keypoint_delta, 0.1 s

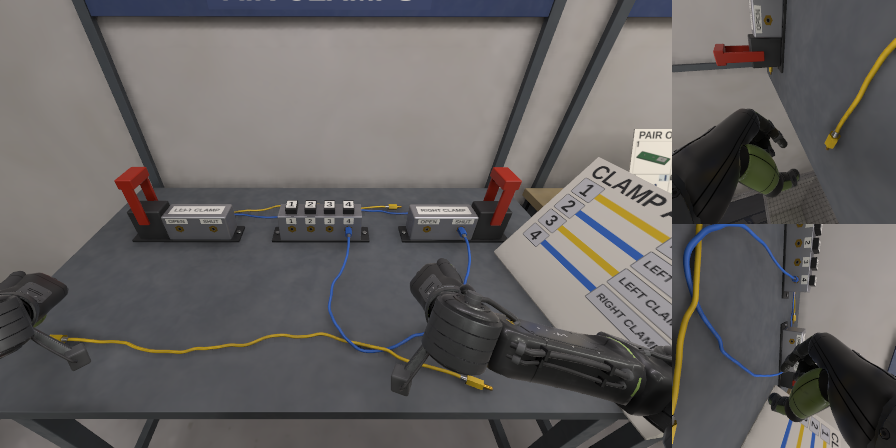R 202 421 328, 66 67 33, -46 2 89, 20, tips 15 23 124, 15 71 125, 6 44 74, -10 40 66, -22 39 59. L -544 442 309, -77 64 4, -5 0 -100, 20, tips 15 -22 124, 15 -71 125, 7 -43 74, -10 -40 66, -22 -39 59. Base. Head 0 37. Camera 532, 0 61 80, 100 0 0

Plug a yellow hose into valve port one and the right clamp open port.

R491501495504499487504500497t500500500i500500500m500500500r500500500l500500500 L500502501501500502500500493t500500500i500500500m500500499r500500500l500500500
